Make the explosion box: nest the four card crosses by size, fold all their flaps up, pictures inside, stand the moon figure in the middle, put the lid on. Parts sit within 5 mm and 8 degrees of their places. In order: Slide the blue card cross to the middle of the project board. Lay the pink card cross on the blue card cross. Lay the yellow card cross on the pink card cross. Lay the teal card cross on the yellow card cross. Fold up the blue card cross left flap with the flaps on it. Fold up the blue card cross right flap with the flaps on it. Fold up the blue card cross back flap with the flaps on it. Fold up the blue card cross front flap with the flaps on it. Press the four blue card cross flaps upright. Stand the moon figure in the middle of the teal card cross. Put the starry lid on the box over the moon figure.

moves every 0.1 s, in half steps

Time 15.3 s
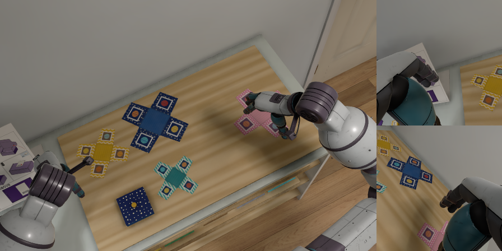C564 R537772384500600500426500567119t521486652i530630654m506630655e630795328 L384763340500600501574501432119t522514652i530370654m506370654e354743223

hold
Li499500500m500502500
Li497500500m500524498
Li495500500m500553482
Li494500499m502565454
Li495500499m503546449
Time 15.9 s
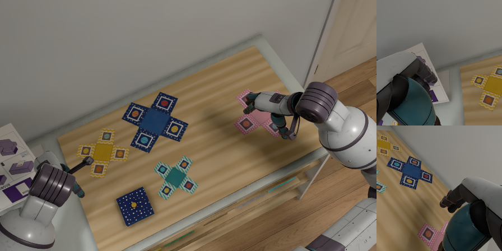C564 R537772384500600500426500567119t521486652i530630654m506630655e630795328 L383763340500600501574501432094t522514652i525372654m506426633e354743223

Li497498499m502519465
hold
Lm500502492
Lm500501494
Ri499500500m500498500
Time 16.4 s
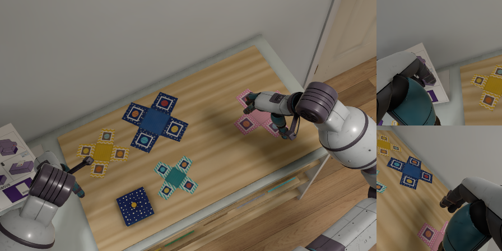C564 R537772384500600500426500567119t521486652i530630654m506630655e630795328 L384763340500600501574501432085t522514652i522371653m508446595e354743223

Ri497500500m500476498
Ri494500500m501446482
Ri493500499m502435454
Rm502454449
Rm502481465
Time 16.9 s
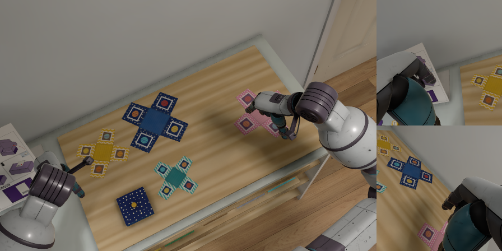C564 R537772384500600500426500567089t521486652i523627654m507564621e630795328 L384763340500600501574501432085t522514652i522370653m508446593e354743223

hold
Rm500498492
Rm500500494
R480516507500502502500m500500496 L506510502500498498500t500497501i500504501
R447540519498508504500 L517526509498494494500t500493501i500507502
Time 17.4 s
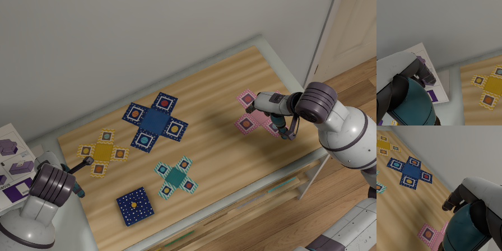C564 R537772385500600500426500567083t521486652i522625654m508554593e630795328 L384763340500600501574501432085t522514652i522371653m508446593e354744223

R422554527496512504500 L525540514497492492500t500490501i500509501
R414556532498512506500 L525546516497492490500t500490501i500510501
R410552532498512506500 L525546514497492490500t500490500i500510500
R410546530498512506500 L527544514497490490500t499490500i499510500
R408540530497512508500 L529544514497490490500t500490500i500510500e509516523
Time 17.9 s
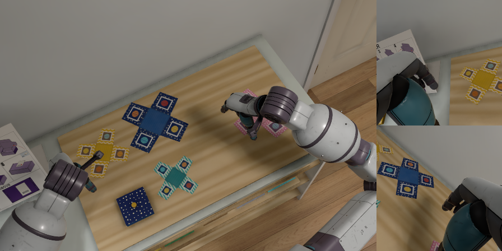C564 R513787393496600496434500575083t521486652i522625654m508554593e625788336 L391774343509600498579492439059t522497653i522388655m508446593e355750230

R406536532499514508500 L529546514497490490500t500490500i500510500
R406534534499514508500 L531546514499490488500t500490500i500510500
R404532534497514508500 L529548516499490488500t500490500i500510500
R404530534497514508500 L529548516497490490500t500491500i500511500
R404530534499514508500 L531548514497490490500t500491500i501511500
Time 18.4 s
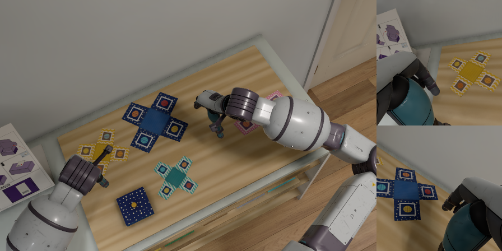C564 R490795400490599494443500582083t521486652i522625654m508554593e614775349 L399786347519598498582483446038t521483654i522403655m508446593e357756236

R406530534499514508500 L531548514497490490500t500491500i501511500
R404528534497514508500 L529548514497492488500t500490500i501511500e507526518
R404530534497512508500 L529546514497492488500t500490500i500505500
R404534534497512508500e425464547 L527546514499490490500t500500499
R406534534497514508500e419468545 L529548514499490490500t500492498i501510498m500500498
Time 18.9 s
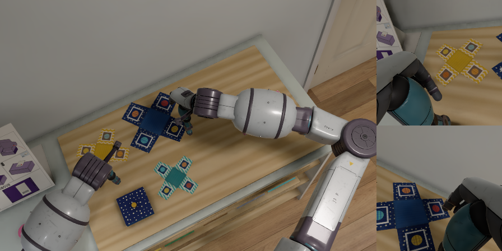C564 R462804410484598492454499589083t521486652i522625654m508554593e596762362 L408799351530595497585472455017t521469653i523417655m508446593e359764242

R406536534497514508500e415472543 L531548516497490490500t500499500i500502500m500500501
R406534534499514508500e415476539 L529546516497490488500t500497500m500500501
R406538534500514506500 L529546514497490488500t500501500i500499500
R428528525500510506500 L521534509499494492500t501492498i502509497m500500498
R465512512 Lt500500501i500499500m500499500
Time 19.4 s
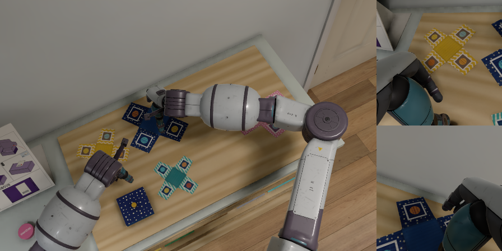C564 R438814418478597491464500593083t521486652i522625654m508554593e574756371 L416811355539592497585463463010t522465652i524423654m508446593e362772247

R496500504502502502500 Lt500500501i500499500m500499500
L504496498t500495499i500504499m500500498
Lt499500500i499497501m500501500
Lt500501500
Lm500500502
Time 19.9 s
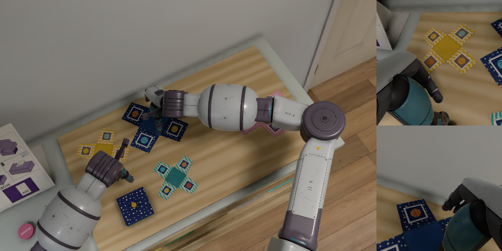C564 R438814419477597492465499594083t521486652i522625654m508554593e573756372 L416811355539592497585463462009t521463653i523421655m508446592e362772247

R498500500 L498502500
R498500500 L498502500
hold
hold
R500506500
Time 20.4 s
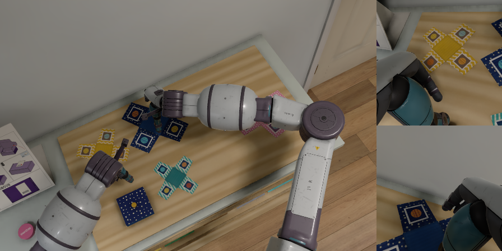C564 R437814419477597492465499594083t521486652i522625654m508554593e573756372 L416812355539592497585463462011t522464653i523419655m508446593e362773247

R500532500
R498558500500502500500
R498562500
R498550500
R500532500
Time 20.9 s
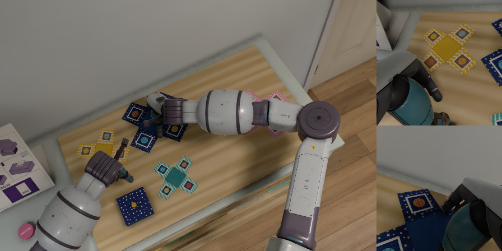C564 R437827419477597492466499594083t521486652i522625654m508554593e572758372 L416812355539592497585463462011t522464653i523419655m508446593e362773247

R500520500
R502512500
hold
R500506500i500505498
Ri500506498
R504506498t499501500i499505498
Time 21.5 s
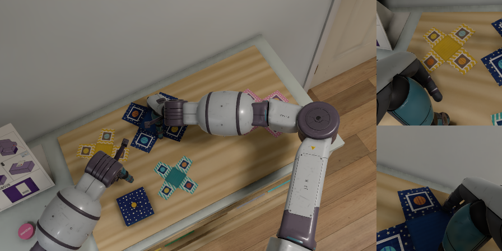C564 R437828419477597493466499594084t522486652i522627654m508554593e572759373 L416812355539592497585463462011t522464653i523419655m508446593e362773247

R520506495498496500500i499505498
R541506489500494500500t499501500
R565504484500490500500e568526476
R580504479500486500500
R573506483500488500500
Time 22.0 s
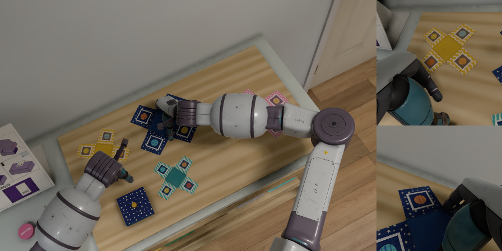C564 R447828416478597491461500592085t523487652i521629653m508554593e584763368 L415812355539592497585463462011t522464653i523419655m508446593e362773247

R555504486500490500500t497502501i500501500
R531502492t497500500i500502499
R512496497
R502486500t497500499i501500500
R500470500t499502500i500490502
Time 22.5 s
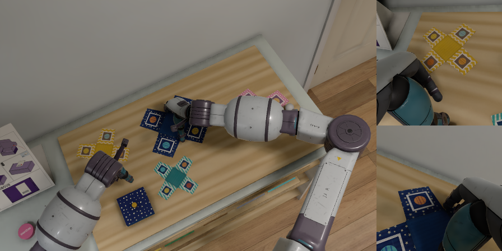C564 R456827413478597489456500590085t520487652i522631652m508554593e592765364 L416812355539592497585463462011t522464653i523419655m508446593e362773247

R500438500t501505501i500487502
R500416500t502508502i500486502
R498438500t501510501i500489501
R498478500t500511500i499489500
Rt500511500i500489500
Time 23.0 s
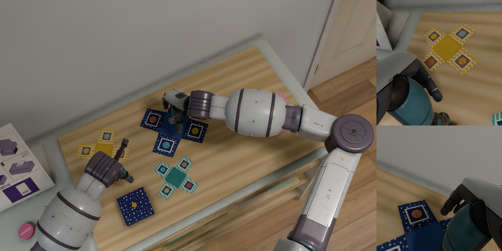C564 R456813413478597490456499590062t521500653i521610655m508554593e593762364 L416811355539592497585463462011t522464653i523419655m508446593e362773247

Rt500510500i500490500
Rt500510500i500490500
Rt500511500i500489500
R502498498t500510500i501489500
Rt500510500i501489500
